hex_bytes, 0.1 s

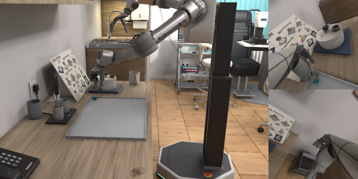R -118 195 2149, 0 100 0, -96 0 27, 104, tips 9 -10 133, 25 112 135, 7 113 135, -11 113 131. L -222 488 1634, 1 100 1, 65 0 -76, 21, tips 14 -25 134, 17 -77 135, 7 -47 80, -11 -43 71. Base. Camera 574, 0 30 95, 100 -1 0

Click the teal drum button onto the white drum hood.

8048007FF80080080000080080080080080080080080080080080080076F837860800800800CCD800800800800800800800800800800800800800800800
